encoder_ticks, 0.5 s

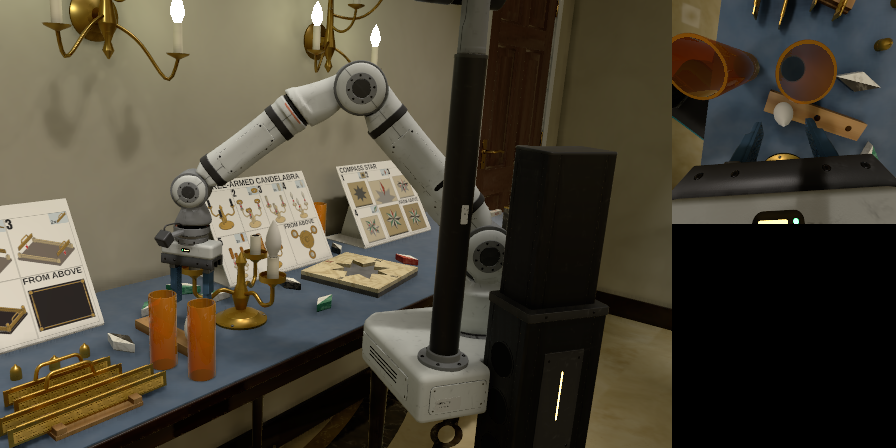R joints -73 36 93 0 51 110, 229 552 897, 1 1 -100, 59 81 1, 56. Torso joints 449. Base. Camera -933 681 1333, 91 -34 -23, -34 -94 4
1217,2452,3110,2045,2624,3294,56,449,0,0,2048

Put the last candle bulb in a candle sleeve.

1218,2501,3127,2045,2559,3293,47,449,0,0,2048
